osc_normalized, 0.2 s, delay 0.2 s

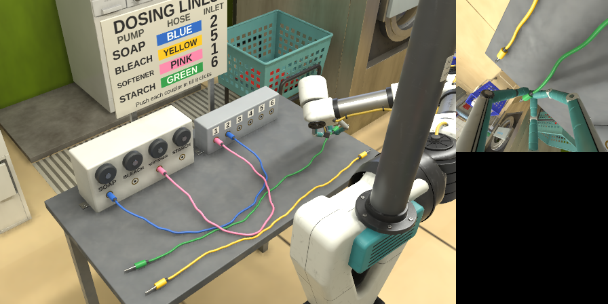R 539 -545 61, 16 -57 -81, 92 39 -10, 8, tips 0 -14 199, 3 7 195, -6 8 198. Base. Camera -304 490 1024, 63 -46 -63, -59 -81 0

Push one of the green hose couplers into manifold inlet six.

[0.094, 0.058, 0.001, -0.007, 0.009, 0.282, 0.83, 0.000, 0.000, 0.000, 0.000, 0.000, 0.000, 0.000, 0.000, 0.000, 0.000, 0.000, 0.000]
